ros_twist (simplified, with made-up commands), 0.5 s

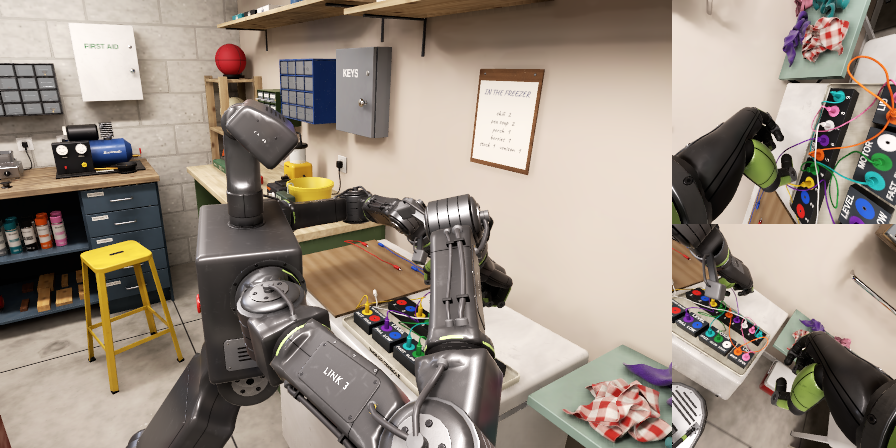R 356 -215 302, -5 13 -99, 94 35 -1, 12, tips 18 28 107, 17 66 108, 6 44 74, -10 40 66, -21 39 60. L 476 54 193, 9 30 -95, -95 31 1, 12, tips 17 -28 107, 17 -66 108, 6 -44 74, -10 -40 66, -21 -39 60. Base. Camera -15 -766 686, 25 91 -34, 97 -26 0

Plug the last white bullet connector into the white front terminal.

right_twist: {linear: {x: 0.063, y: 0.211, z: -0.075}, angular: {x: 0.15, y: 0.03, z: -0.18}}
right_gripper: {position: 0.012}
right_thumb: {thumb_x: 0.000, thumb_y: 0.000, thumb_z: 0.000}
right_index: {index_x: 0.000, index_y: 0.000, index_z: 0.000}
right_middle: {middle_x: 0.000, middle_y: 0.000, middle_z: 0.000}
right_ring: {ring_x: 0.000, ring_y: 0.000, ring_z: 0.000}
right_little: {little_x: 0.000, little_y: 0.000, little_z: 0.000}
left_twist: {linear: {x: -0.094, y: 0.181, z: 0.093}, angular: {x: -0.16, y: 0.06, z: -0.11}}
left_gripper: {position: 0.012}
left_thumb: {thumb_x: 0.000, thumb_y: 0.000, thumb_z: 0.000}
left_index: {index_x: 0.000, index_y: 0.000, index_z: 0.000}
left_middle: {middle_x: 0.000, middle_y: 0.000, middle_z: 0.000}
left_ring: {ring_x: 0.000, ring_y: 0.000, ring_z: 0.000}
left_little: {little_x: 0.000, little_y: 0.000, little_z: 0.000}
cmd_vel: {linear: {x: 0.000, y: 0.000}, angular: {z: 0.000}}
